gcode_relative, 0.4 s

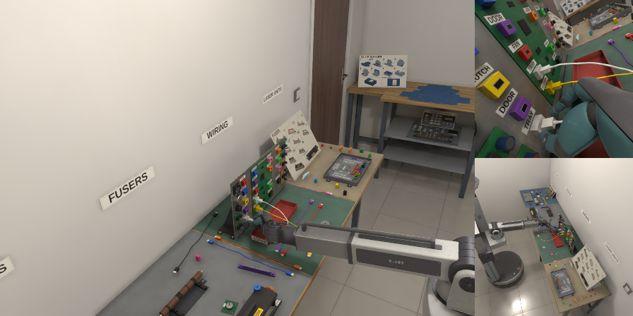R 846 -235 920, 89 -22 -41, -29 -95 -13, 12, tips 15 26 122, 15 69 123, 7 36 87, -9 32 79, -18 32 70. Base. Camera 373 1015 1964, 34 -81 -47, -93 -35 -6

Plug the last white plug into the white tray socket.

G91 G1 X-19.3 Y4.0 Z-2.2 A-5.9 B2.5 C5.1 S10.3
M100 (thumb) 0.5 1.1 0.3
M100 (index) 0.0 -2.1 0.0
M100 (little) -1.1 -0.1 -0.3
